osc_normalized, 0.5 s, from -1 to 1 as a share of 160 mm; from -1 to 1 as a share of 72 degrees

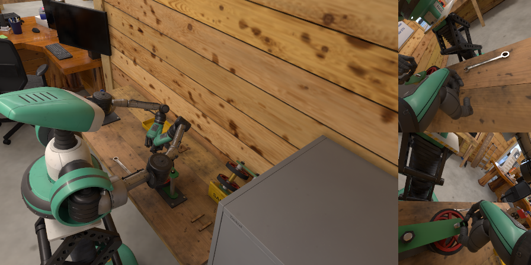R 432 136 202, 0 0 -100, -88 48 0, 6, tips 18 32 106, 18 61 108, 6 45 63, -10 43 56, -22 42 51. L 456 319 122, 0 1 -100, 81 58 0, 17, tips 17 -24 107, 17 -70 108, 7 -43 74, -10 -40 66, -21 -39 60. Base. Camera 6 -877 1218, 42 67 -62, 87 -49 7

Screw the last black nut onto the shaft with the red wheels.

[-0.010, -0.006, -0.079, 0.000, 0.000, 0.000, 1.00, 0.000, 0.000, 0.000, 0.000, 0.000, 0.000, 0.000, 0.000, 0.000, 0.000, 0.000, 0.000, 0.000, 0.000, 0.000, 0.000, 0.000, 0.000, 0.000, 0.000, 0.000, 0.64, 0.000, 0.000, 0.000, 0.000, 0.000, 0.000, 0.000, 0.000, 0.000, 0.000, 0.000, 0.000, 0.000, 0.000, 0.000, 0.000, 0.000, 0.000]
